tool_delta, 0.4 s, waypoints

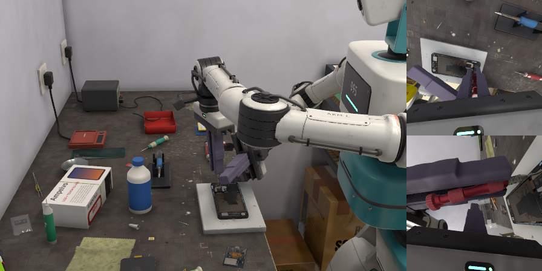R 59 531 955, -46 1 -89, 31 94 -15, 0. L 42 566 1076, 9 100 4, -44 0 90, 11. Base. Camera 646, 0 41 91, 100 -1 0

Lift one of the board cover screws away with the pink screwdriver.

L503497501500500500489 B500500500
